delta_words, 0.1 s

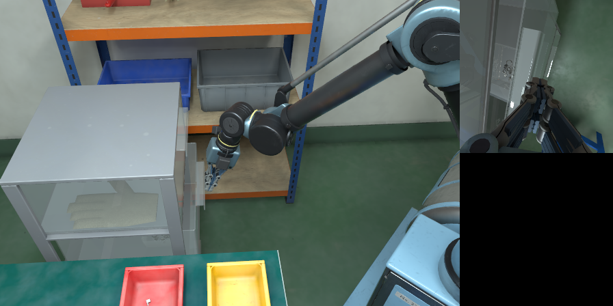R -66 871 809, -33 94 -2, 94 33 5, 0. Camera 1513, 0 68 73, 100 1 0

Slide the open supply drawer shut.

R left 16 near 1 tipaway 0
